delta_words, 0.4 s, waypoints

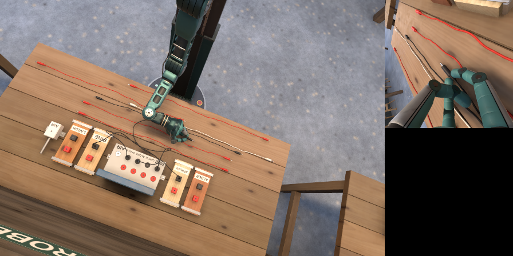R 158 1177 287, 64 72 -26, -67 69 26, 22, tips 0 30 106, 12 7 151, -12 7 152. Base. Camera 1194, 15 95 27, 99 -16 0

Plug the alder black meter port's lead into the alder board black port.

R down 3 tipaway 0 close 21t500499499i483491489m517492490 B500500500
